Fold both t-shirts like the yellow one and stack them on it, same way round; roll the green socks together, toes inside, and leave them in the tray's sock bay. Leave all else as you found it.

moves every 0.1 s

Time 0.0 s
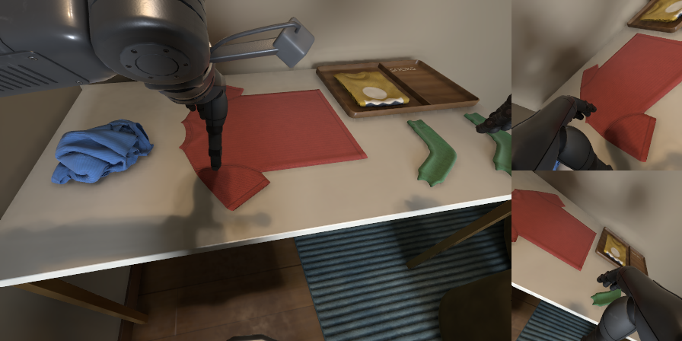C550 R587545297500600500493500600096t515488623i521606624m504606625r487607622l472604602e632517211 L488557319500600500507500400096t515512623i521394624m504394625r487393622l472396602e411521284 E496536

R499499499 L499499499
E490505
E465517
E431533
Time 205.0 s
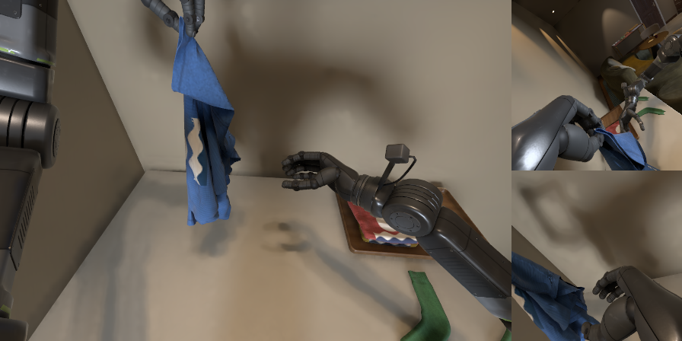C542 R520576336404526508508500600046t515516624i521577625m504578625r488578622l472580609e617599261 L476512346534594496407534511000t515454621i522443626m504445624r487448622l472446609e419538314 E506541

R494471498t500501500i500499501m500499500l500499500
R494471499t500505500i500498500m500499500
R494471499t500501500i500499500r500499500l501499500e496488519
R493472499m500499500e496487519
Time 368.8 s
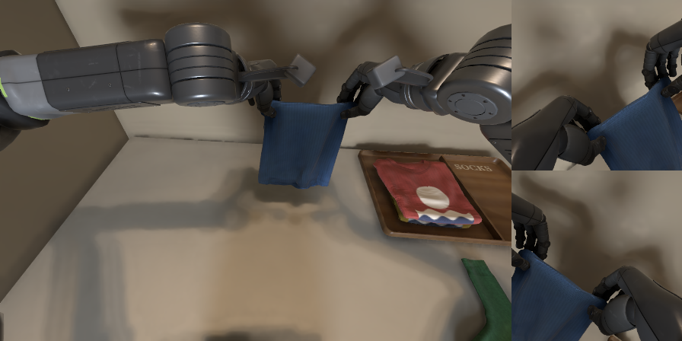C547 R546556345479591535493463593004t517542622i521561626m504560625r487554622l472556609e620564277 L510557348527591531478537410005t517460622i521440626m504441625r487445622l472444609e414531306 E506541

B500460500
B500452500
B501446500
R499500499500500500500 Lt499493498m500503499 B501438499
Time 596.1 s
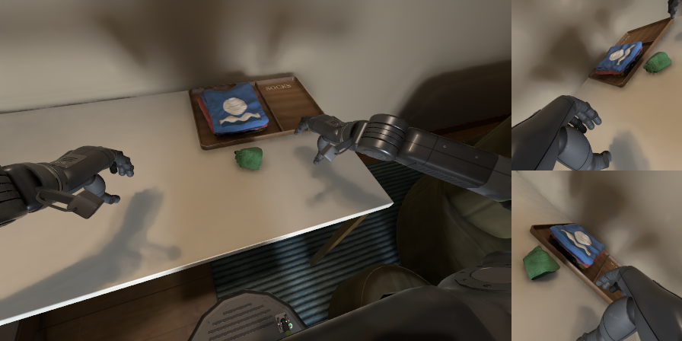C553 R544608357488597523455474586090t515496624i521599625m504601625r488600621l472599605e636570286 L438596312502598518488519402043t515482625i521424625m504424626r487424622l472421609e378550234 E483549

R480502500499506500500t499500500i500499500m500497500r500498500l500501500
R478503500499506500500t500505501i500498501m500498501l500500501
R478502500499506500500t500501500i500498500m500498500r500499500l500498501
R477502501498507500500t500502500i500499500m500499500r500499500
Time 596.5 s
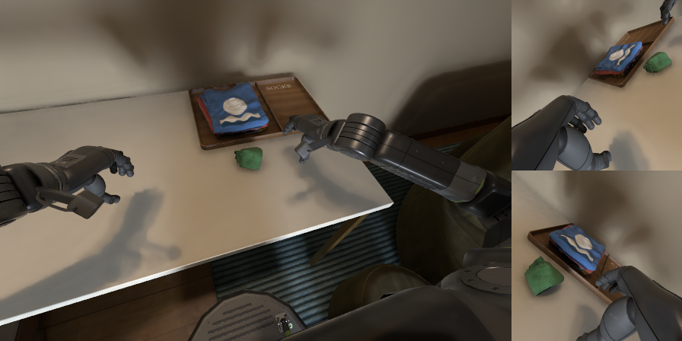C553 R535608356490597523463475589085t515498625i521597626m504599626r488598621l472598606e627583293 L438596312502598518488519402043t515482625i521424625m504424626r487424622l472421609e378550234 E483549

R477503502498507499500t500505501i500497500m500498500r500498500
R476503502498507499500t500499500i500501500m500499500
R476503502498507500500t500503500i500499500m500498500l499502499
R475504503498508500500t500498499m500498500
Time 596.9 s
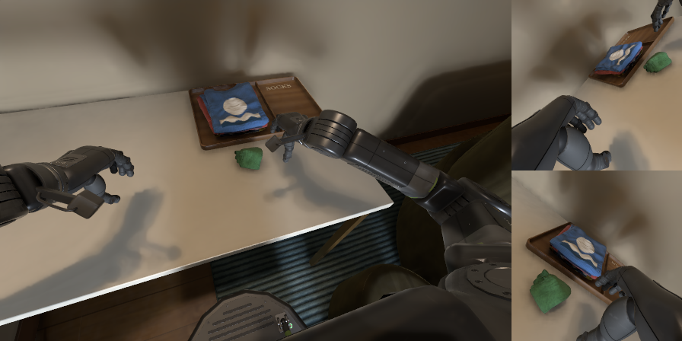C553 R524607357493597521472478593082t515499625i521596626m504597625r488597621l473594607e614592301 L438596312502598518488519402043t515482625i521424625m504424626r487424622l472421609e378550234 E483549

R474505504498509499500t499500500m500499500r500499500
R472506505497510499500t500505500i500496500m500497500e430515533
R472508506497510500500t500500499i500501500m500499500r500499500e430511530
R475509506497509500500t500504500i500499500m500499500
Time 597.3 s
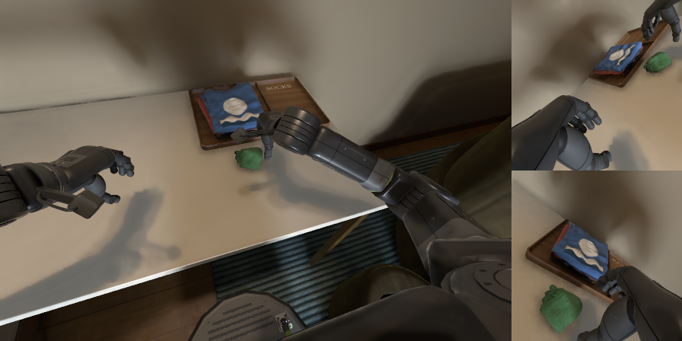C553 R513609358497598519484481597076t515503625i521594626m504595625r488596621l473593608e597598309 L438596312502598518488519402043t515482625i521424625m504424626r487424622l472421609e378550234 E483549

R478510506497508500500t500496500i500501500
R483510506498507500500t500497500
R488512505498505500500
R493513504
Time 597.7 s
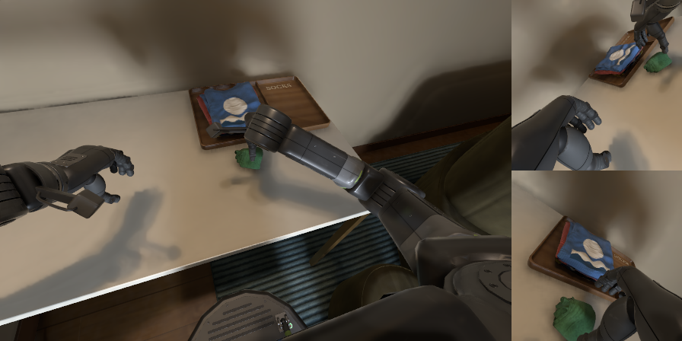C553 R505612360499599516494484599080t515499625i521595626m504595625r488596621l473593608e586600312 L438596312502598518488519402043t515482625i521424625m504424626r487424622l472421609e379550234 E483549

R497514504
R500517503
R501517502
R501512501
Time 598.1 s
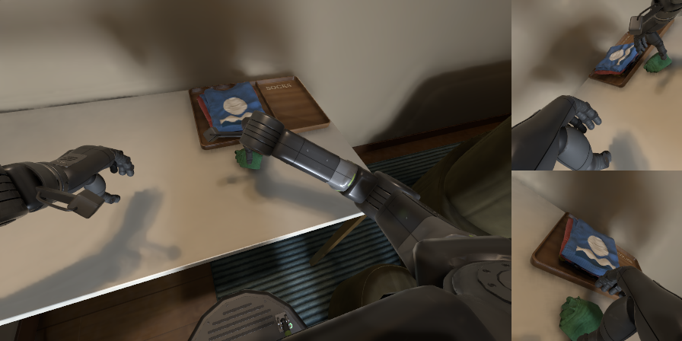C553 R504617361499599515494485599081t515499625i521595626m504595625r488596621l473593608e585602311 L438596312502598518488519402043t515482625i521424625m504424626r487424622l472421609e378550234 E483549

hold
hold
R502503500
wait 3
R503503501
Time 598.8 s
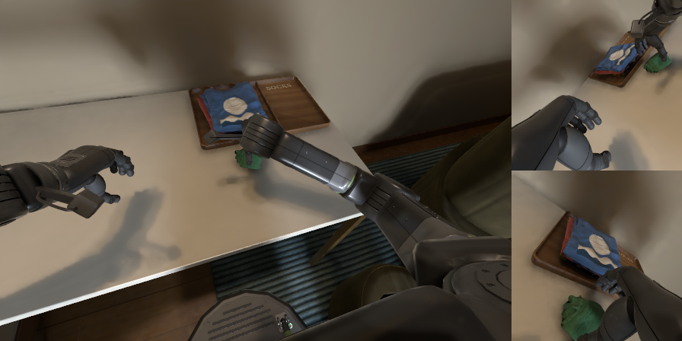C553 R503618361499599516494484599081t515499625i521595626m504595625r488596621l473593608e585602310 L438596312502598518488519402043t515482625i521424625m504424626r487424622l472421609e378550234 E483549

hold
hold
hold
Re478492513
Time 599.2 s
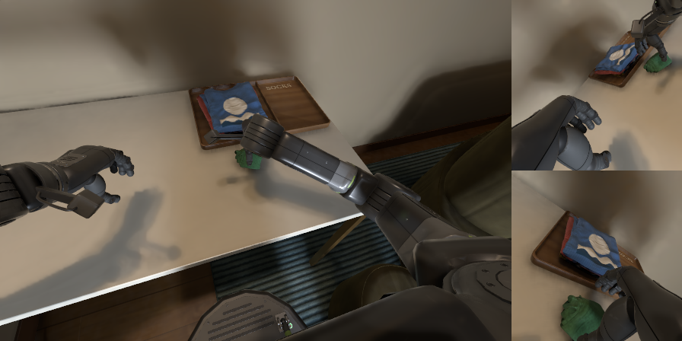C553 R504618361499599515494484599081t515499625i521595626m504595625r488596621l473593608e585602310 L438596312502598518488519402043t515482625i521424625m504424626r487424622l472421609e378550234 E483549

Re483481520
R502501501e486472525
Re485469526
Re483467525
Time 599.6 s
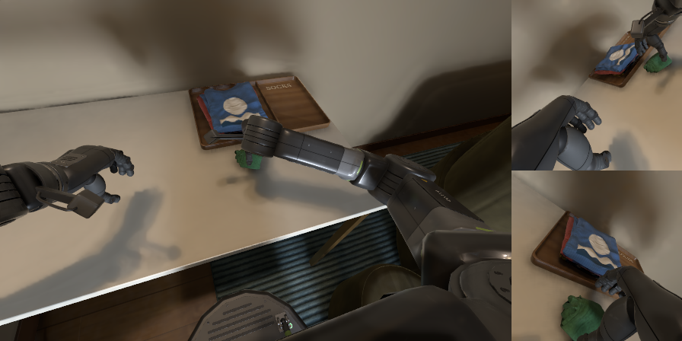C553 R504618361499599516494484599081t515499625i521595626m504595625r488596621l473593608e589592316 L438596312502598518488519402043t515482625i521424625m504424626r487424622l472421609e378550234 E483549

Re481468524
Re479468523
Re477469522
Re475477517
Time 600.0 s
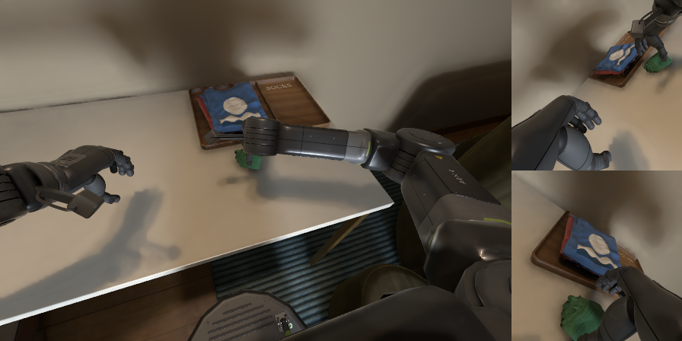C553 R504618361499599516494484599081t515499625i521595626m504595625r488596621l473593608e592579322 L438596312502598518488519402043t515482625i521424625m504424626r487424622l472421609e378550234 E483549

hold
hold
hold
hold
R502504501499501500500t500501500r500499500l500503499
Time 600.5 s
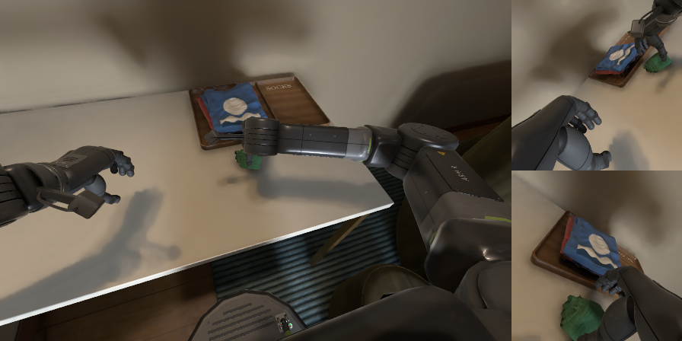C553 R504618362499599515494485599081t515499625i521595626m504595625r488596621l473593608e592577323 L438596312502598518488518402043t515482625i521424625m504424626r487424622l472421609e378550234 E483549

R502506501498502500500t500503500m500499500
R501507501497502500500t500508501i500498500m500498500
R501508501497502500500t500501500i500501500m500499500
R501509501497502500500t500498500i500500499
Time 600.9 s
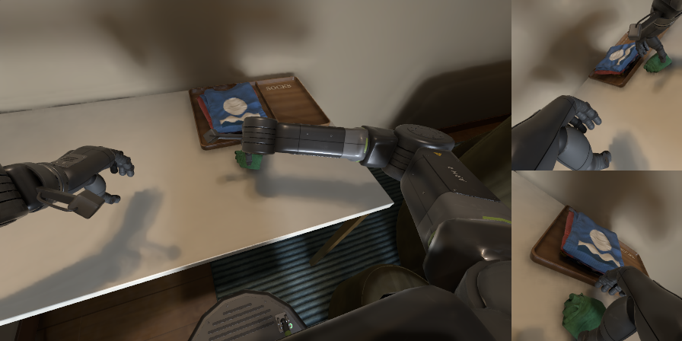C553 R504621362500599512497488599076t515503625i521594626m504593625r488595621l473596607e591578323 L438596312502598518488519402043t515482625i521424625m504424626r487424622l472421609e378550234 E483549

R502510501496502500500i500500499r500499500l500499500
R502510502496502501500i500499500
R501511502496502501500t500498500i500499500
R501512501497502500500t500500499
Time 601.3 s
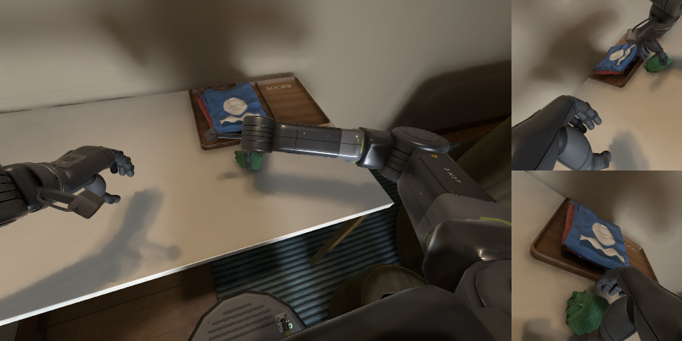C553 R504624362500600507500493600079t515500625i521593625m504593625r488594621l473595607e590579323 L438596312502598518488519402043t515482625i521424625m504424626r487424622l472421609e378550234 E483549

R502513500497502500500
R502513500497502500500t500501500
R501512501m500499500
R501511501498501500500
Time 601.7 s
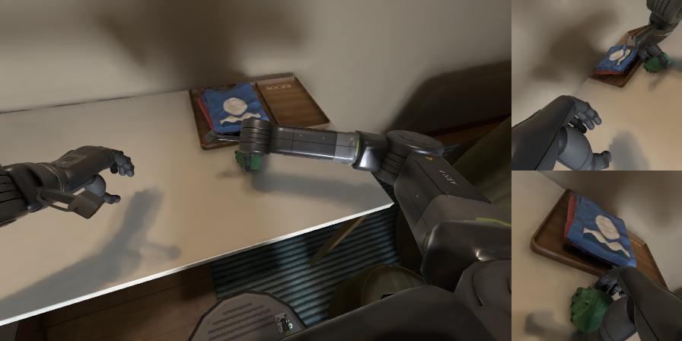C553 R504628362500600503502497600077t515501625i521593625m504593625r488594621l473595607e589581322 L438596312502598518488519402043t515482625i521424625m504424626r487424622l472421609e378550234 E483549

R502510500498501500500e473501508
R502507500
hold
hold
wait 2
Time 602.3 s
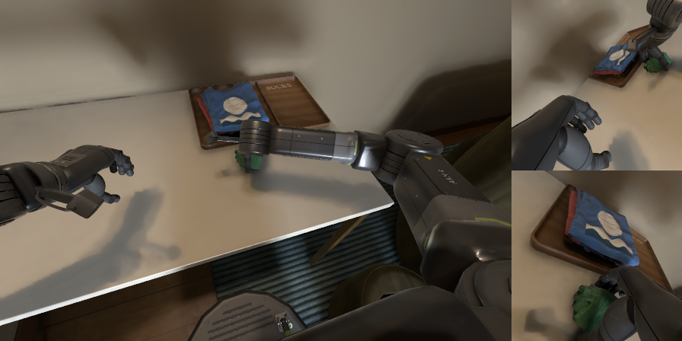C553 R504630362500600502503498600077t515501625i521593625m504593625r488594621l473595607e589581322 L438596312502598518488519402043t515482625i521424625m504424626r487424622l472421609e378550234 E483549

hold
hold
R500501500
hold
hold
R502502501
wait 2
Ri500499500r500496500l500497502
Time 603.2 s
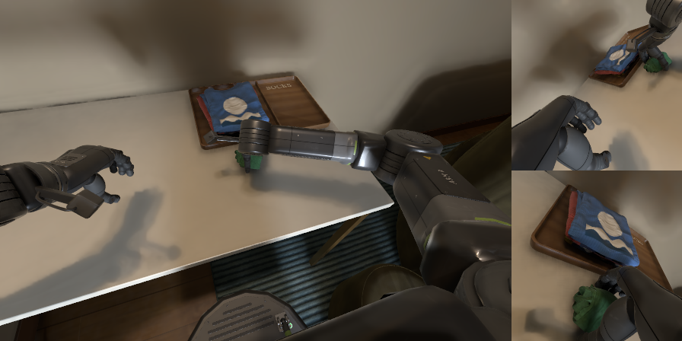C553 R504630362500600502503498600077t515501625i521593625m504593625r488594621l473595607e588581322 L438596312502598518488519402043t515482625i521424625m504424626r487424622l472421609e378550234 E483549

Rt500505501i500496501m500498500r500493500l500494502
Rt500501500i500498500r500498500l500499501
Rt500501500i500498500m500499500r500497500l500498501
Rt500504500i500497500m500499500r500498500l500498501
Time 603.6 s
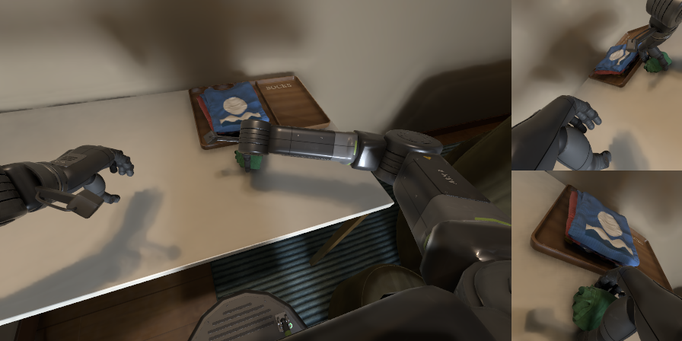C553 R504630362500600502503498600073t515503625i521590625m504591625r488589621l472592608e588581322 L438596312502598518488519402043t515482625i521424625m504424626r487424622l472421609e378550234 E483549

Rt500508500i500496500m500498500r500496500l500496501
Ri500496500l500497500
Rt500506500i500496500m500497500r500497500l500497500
R501502501t500505500i500495500m500495500r500495500l500496500
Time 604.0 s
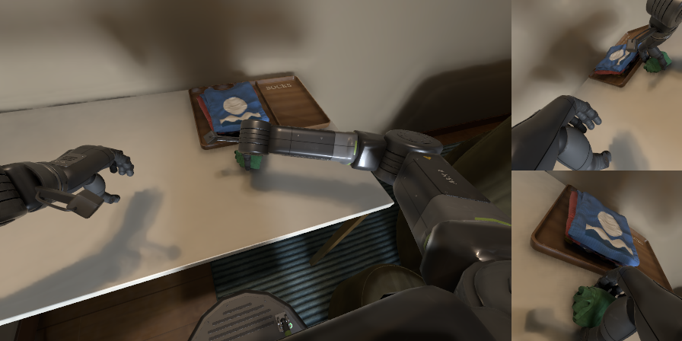C553 R504630362500600502503498600062t515510625i521585625m504589625r488585621l473587609e588581322 L438596312502598518488519402043t515482625i521424625m504424626r487424622l472421609e378550234 E483549

Rt500503500l500496500
Rt500505500i500495500m500495500r500495500l500496500
Rt500503499m500496500r500495500l500496500
Rt500505499i500496500m500496500r500495500l500496500
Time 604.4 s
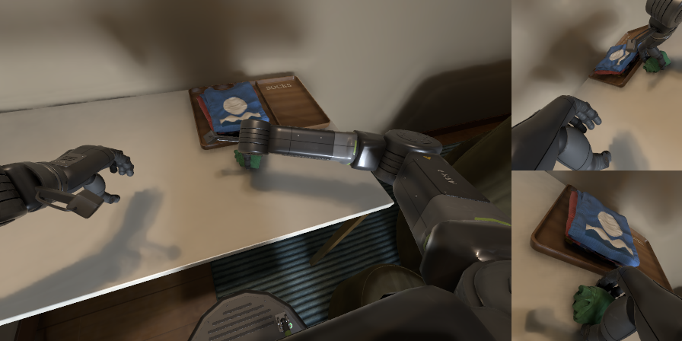C553 R504630362500600502503498600051t515515625i521580626m504583625r488579621l473581609e588581322 L438596312502598518488519402043t515482625i521424625m504424626r487424622l472421609e378550234 E483549

R502502501i500496499m500495499r500495500l500495500
Rr500495500l500495500
Ri500497500m500497500r500496500l500496500
Rt500502500i500498500m500497500r500497500l500497500
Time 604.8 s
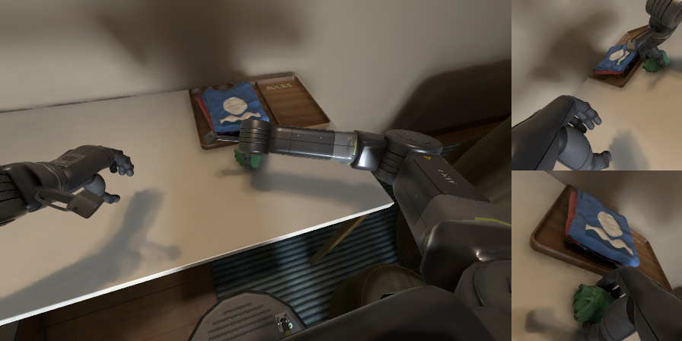C553 R504630362500600502503498600044t515518624i521576625m504579625r488574621l472576609e588581322 L438596312502598518488519402043t515482625i521424625m504424626r487424622l472421609e378550234 E483549

Rt500504500i500497500r500498500l500498500
Rt500505500i500497500m500497500r500498500l500498500
Rt500506499i500496500m500497500r500498500l500498500
Rt501506499i500496500m500496500r500497500l500497500
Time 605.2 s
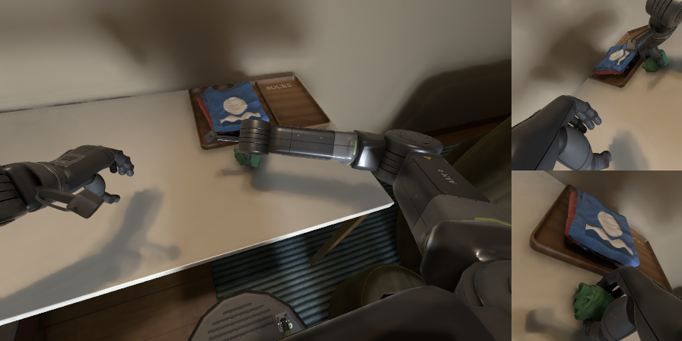C553 R504630362500600502503498600036t515522624i521572625m504575625r488571621l472573609e588581323 L438596312502598518488519402043t515482625i521424625m504424626r487424622l472421609e378550234 E483549

Rt500506499i500496500m500496500r500497500l500497500
Ri500496500r500497500l500497500
Rm500497500r500497500l500497500
Rt500501500r500497500l500497500
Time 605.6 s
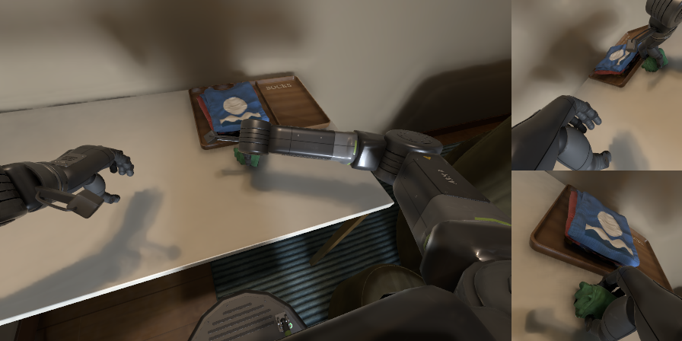C553 R504630362500600502503498600027t515527623i521568625m504571625r488567621l472569609e588581322 L438596312502598518488519402043t515482625i521424625m504424626r487424622l472421609e378550234 E483549

Rt500499501r500497500l500497500
Rm500499500
Rr500498500
Rm500499500l500499500
Rr500498500l500498500
hold
R501501501t500499500
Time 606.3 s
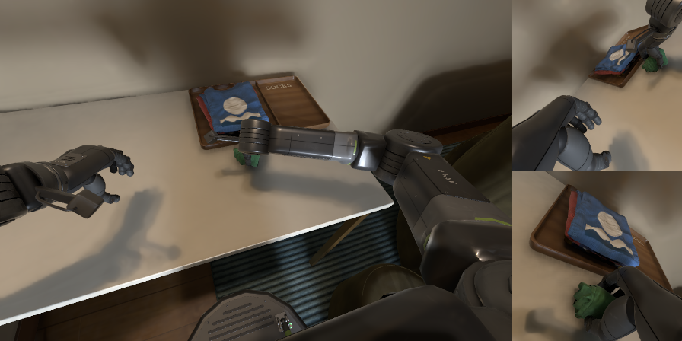C553 R504630362500600502503498600027t515526624i521567625m504569625r488563621l472565609e588581322 L438596312502598518488519402043t515482625i521424625m504424626r487424622l472421609e378550234 E483549

R501498501
R502495500
R502494500
R503493500
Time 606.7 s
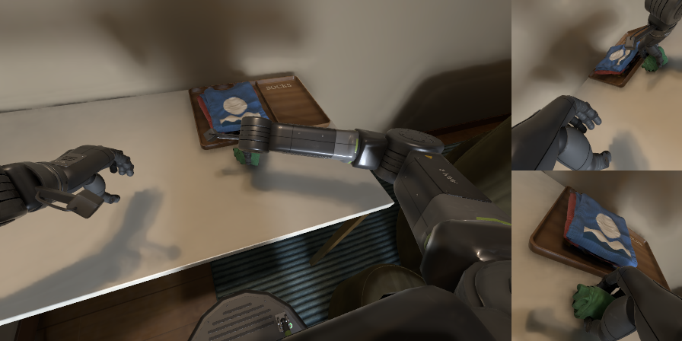C553 R504628362500600502503498600028t515525624i521567625m504569625r488562621l472564609e589580323 L438596312502598518488519402043t515482625i521424625m504424626r487424622l472421609e378550234 E483549

R503493501
R503492501
R504492501
R504492501500499500500
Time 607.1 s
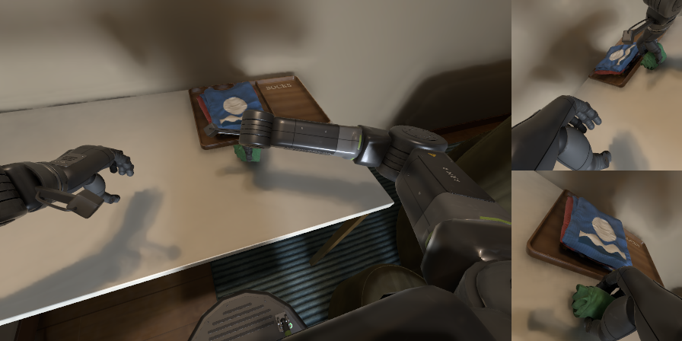C553 R505624363500600502503498600028t515525624i521567625m504569625r488562621l472564609e589579323 L438596312502598518488519402043t515482625i521424625m504424626r487424622l472421609e378550234 E483549

R505493501
R506493502500498501500
R506494502501498501500
R506495502
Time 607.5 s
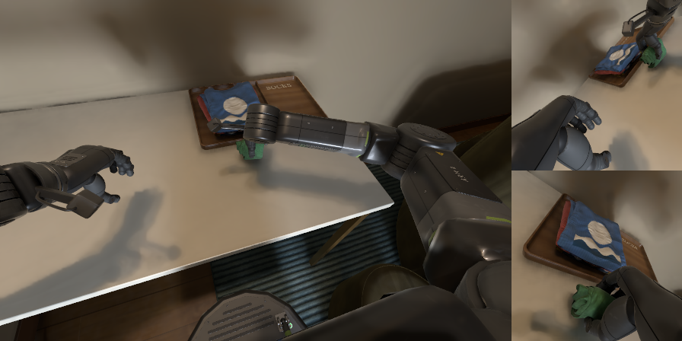C553 R506621363500600503501497600028t515525624i521567625m504569625r488562621l472564609e592577323 L438596312502598518488519402043t515482625i521424625m504424626r487424622l472421609e378550234 E483549

R505496501501499500500
R505497501500499500500
hold
hold
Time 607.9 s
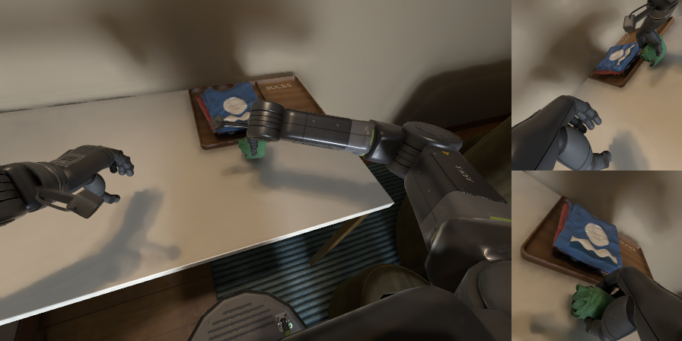C553 R507619363500600503499497600028t515525624i521567625m504569625r488562621l472564609e593576323 L438596312502598518488519402043t515482625i521424625m504424626r487424622l472421609e378550234 E483549

hold
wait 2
R507498502500499500500
R512494504501498500500
R517491507501498500500e491489507
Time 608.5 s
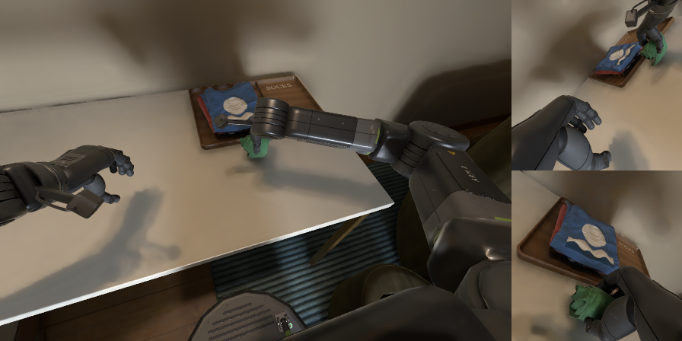C553 R510617364500600504498496600028t515525624i521567625m504569625r488562621l472564609e595575322 L438596312502598518488519402043t515482625i521424625m504424626r487424622l472421609e378550234 E483549

R518491507501497500500
R519490508501497501500
R520491509501497501500
R521491511501497500500
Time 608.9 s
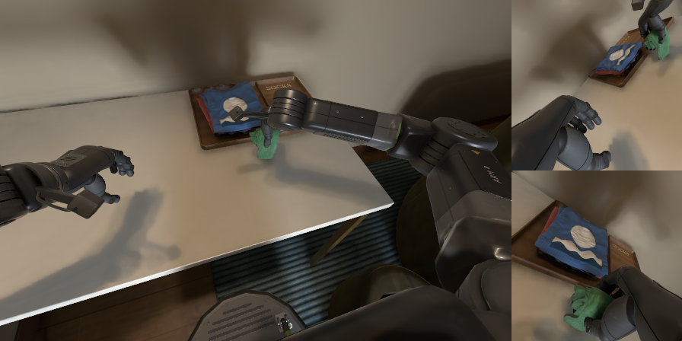C553 R517612368499600506494494600028t515525624i521567625m504569625r488562621l472564609e602572320 L438596312502598518488518402043t515482625i521424625m504424626r487424622l472421609e378550234 E483549

R521492511501497500500
R522494512501497500500
R523496513501497500500
R525497516500497500500
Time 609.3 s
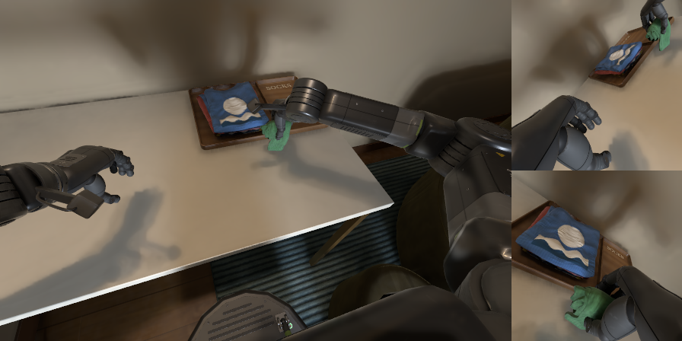C553 R526609373500600508490492599028t515525624i521567625m504569625r488562621l472564609e609569317 L438596312502598518488519402043t515482625i521424625m504424626r487424622l472421609e378550234 E483549

R525498519500497501500
R525498521500496501500
R525499523501496500500e494492506
R524499525501497500500
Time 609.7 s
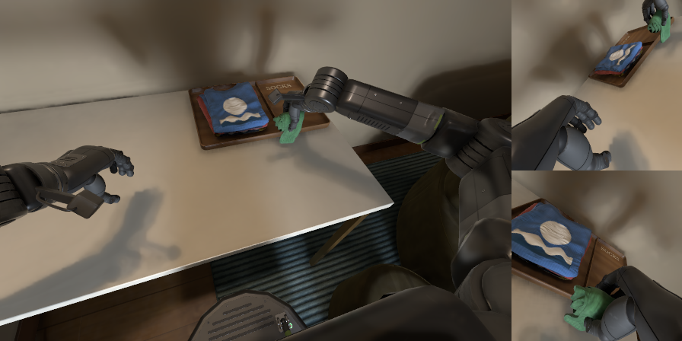C553 R535608381499600508485492598028t515525624i521567625m504569625r488562621l472564609e614567314 L438596312502598518488519402043t515482625i521424625m504424626r487424622l472421609e378550234 E483549

R522499525501497500500
R519500525500497500500
R516501526500497500500
R513502527500497501500
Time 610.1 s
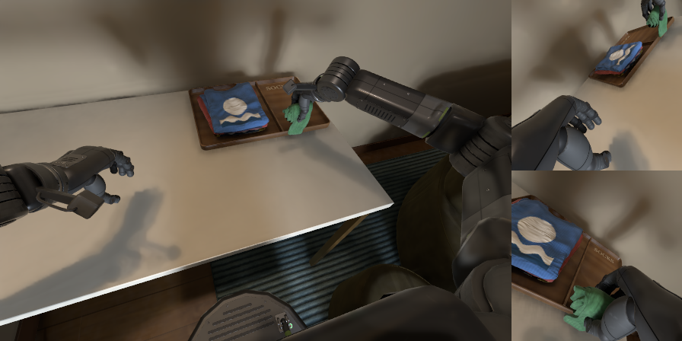C553 R542607392498600509481491598028t515525624i521567625m504569625r488562621l472564609e615565313 L438596312502598518488518402043t515482625i521424625m504424626r487424622l472421609e378550234 E483549

R510503528500497501500
R508503530500497500500
R507504531500497500500
R505505531500497500500
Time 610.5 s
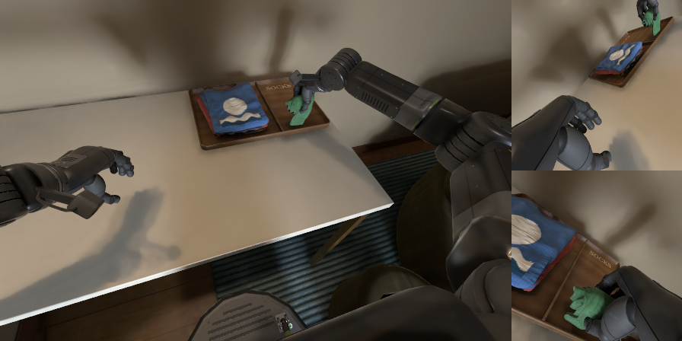C553 R545608404498600509477491597028t515525624i521567625m504569625r488562621l472564609e610566316 L438596312502598518488518402043t515482625i521424625m504424626r487424622l472421609e378550234 E483549

R504505531500497500500
R501505529
R500506526500498500500
R498508522
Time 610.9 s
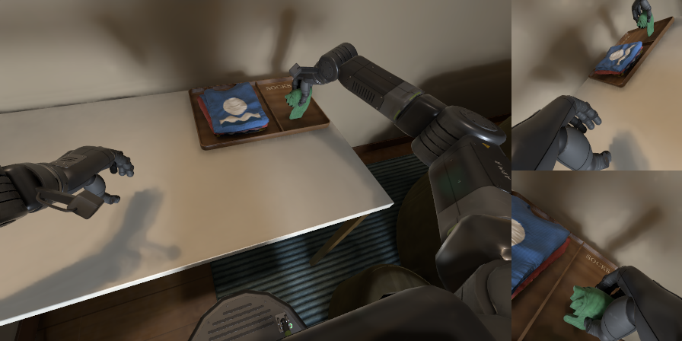C553 R545610415497600509474491596028t515525624i521567625m504569625r488562621l472564609e602567321 L438596312502598518488518402043t515482625i521424625m504424626r487424622l472421609e378550234 E483549

R498509520500498500500
R498512518
R498515516
R497517514500499500500
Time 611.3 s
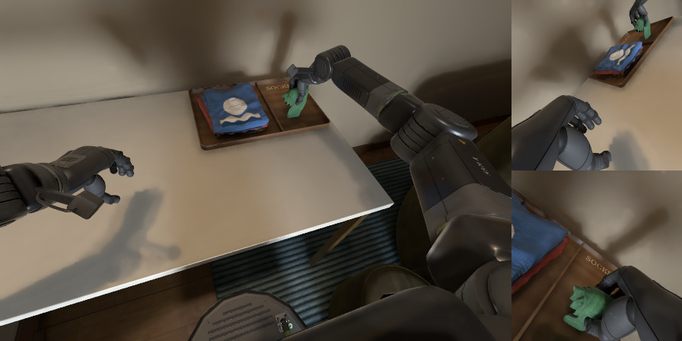C553 R544613420497600509473491596028t515525624i521567625m504569625r488562621l472564609e594568325 L438596312502598518488519402043t515482625i521424625m504424626r487424622l472421609e378550234 E483549

R498517512
R499514508
R501510504
R502508501499499500500
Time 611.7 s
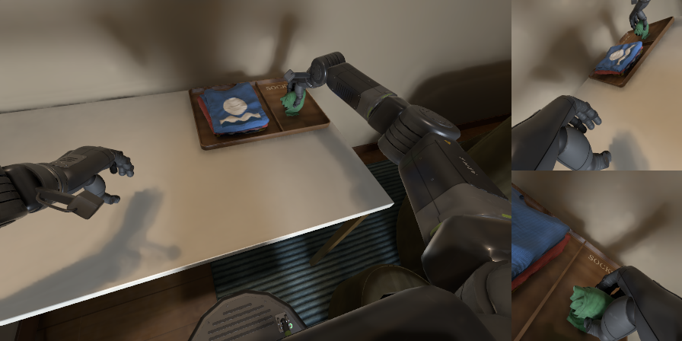C553 R543618423497600509473491596028t515525624i521567625m504569625r488562621l472564609e589570326 L438596312502598518488518402043t515482625i521424625m504424626r487424622l472421609e378550233 E483549

R502508501
R501510500
R501510500499500500500
R501510500e494495504
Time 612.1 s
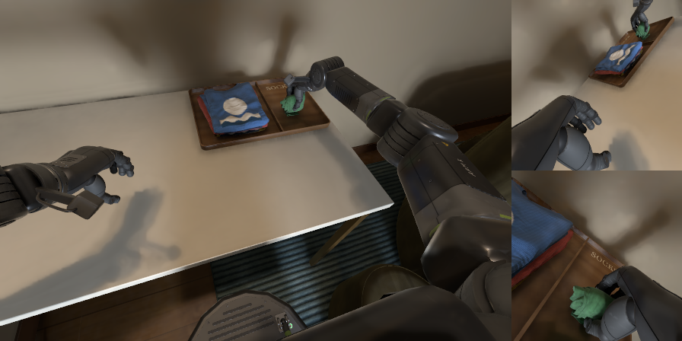C553 R544622422498600508472492596028t515525624i521567625m504569625r488562621l472564609e589572326 L438596312502598518488518402043t515482625i521424625m504424626r487424622l472421609e378550234 E483549

R502510500498500500500
R502510500
R502510500
R501510500499500500500
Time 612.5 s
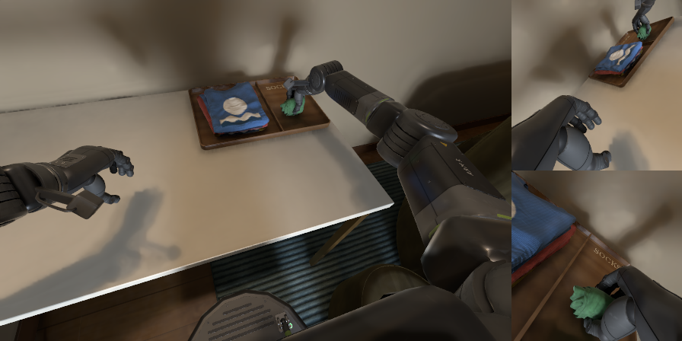C553 R544625421498600507472493596028t515525624i521567625m504569625r488562621l472564609e589572325 L438596312502598518488519402043t515482625i521424625m504424626r487424622l472421609e378550234 E483549

R501510499498500499500
R502509499
R502509500498499500500
R502508500498499500500
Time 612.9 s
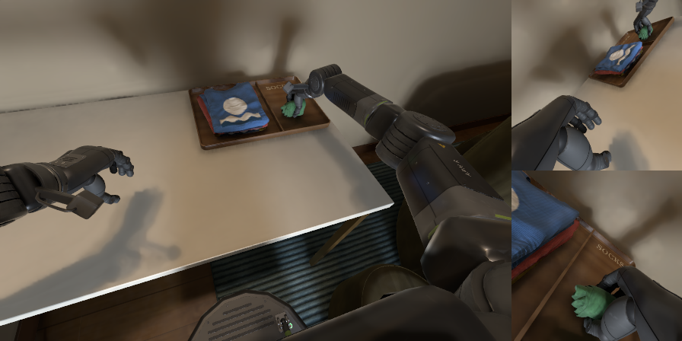C553 R544628420499600505472495596028t515525624i521567625m504569625r488562621l472564609e588573325 L438596312502598518488519402043t515482625i521424625m504424626r487424622l472421609e378550234 E483549

R501507500
hold
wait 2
R501503502
hold
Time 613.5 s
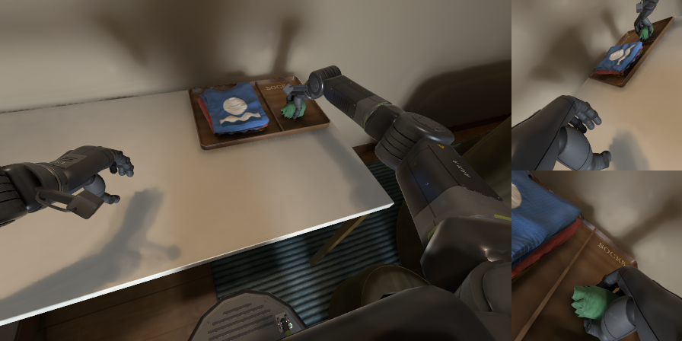C553 R544629420499600504472496596028t515525624i521567625m504569625r488562621l472564609e588573325 L438596312502598518488519402043t515482625i521424625m504424626r487424622l472421609e378550234 E483549

hold
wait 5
R500502504
R500502505i500501500r499502500l500502500
R499501505500500501500t500496500i500505500m500504500r499509501l500509500
